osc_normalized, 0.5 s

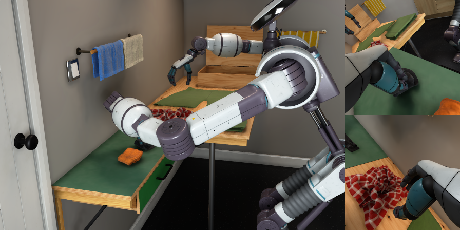R 675 -465 981, -1 0 -100, 91 42 -1, 60, tips 21 17 153, 30 98 154, 6 98 154. L 713 93 826, -4 -9 -99, 44 89 -10, 0, tips 20 -47 154, 30 -65 156, 3 -60 154. Base. Camera 105 1658 1491, 27 -91 -31, -96 -28 -2

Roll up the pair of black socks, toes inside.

[0.000, 0.000, 0.000, 0.000, 0.000, 0.000, -0.01, 0.000, 0.000, 0.000, 0.000, 0.000, 0.000, 0.000, 0.000, 0.000, -0.037, -0.069, 0.158, 0.341, -0.145, 0.099, 1.00, 0.000, 0.000, 0.000, 0.000, 0.000, 0.000, 0.000, 0.000, 0.000, 0.000, 0.000, 0.000]
